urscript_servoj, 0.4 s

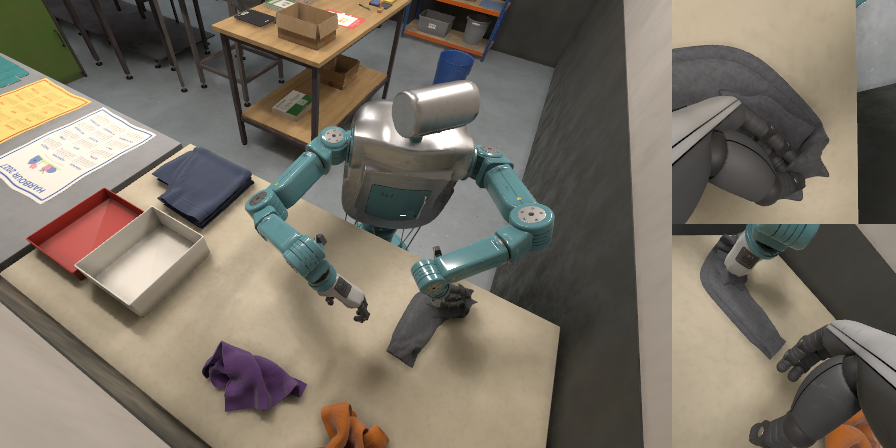R joints 92 36 -51 84 92 -86 -28, 601 -158 931, 0 0 -100, 32 95 0, 60, tips 15 9 125, 21 84 126, 4 84 125. L joints 119 11 -115 86 98 -105 -13, 497 190 858, -12 95 -28, -3 28 96, 8, tips 15 -36 124, 21 -59 126, 4 -59 125. Torso joints 154. Base. Camera 928 -207 1684, -62 0 -79, -9 99 7
servoj([1.5995, 0.6298, -0.8917, 1.4641, 1.6063, -1.4947, -0.4830]) # right
rq_move(97) # right
set_thumb([0.015, 0.009, 0.125]) # right
set_index([0.021, 0.084, 0.126]) # right
set_middle([0.004, 0.084, 0.125]) # right
servoj([2.0838, 0.1871, -2.0144, 1.5063, 1.7029, -1.8274, -0.2201]) # left
rq_move(234) # left
set_thumb([0.015, -0.036, 0.124]) # left
set_index([0.021, -0.059, 0.126]) # left
set_middle([0.004, -0.059, 0.125]) # left
set_torso([0.154])
set_base([0.000, 0.000, 0.0000])

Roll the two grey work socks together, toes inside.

rq_move(95) # right
set_thumb([0.015, 0.010, 0.125]) # right
set_index([0.021, 0.083, 0.126]) # right
set_middle([0.004, 0.083, 0.125]) # right
servoj([2.0945, 0.1932, -2.0082, 1.5109, 1.7086, -1.8377, -0.2244]) # left
rq_move(194) # left
set_thumb([0.015, -0.025, 0.125]) # left
set_index([0.021, -0.068, 0.125]) # left
set_middle([0.004, -0.069, 0.126]) # left
set_base([0.000, 0.000, -0.0005])
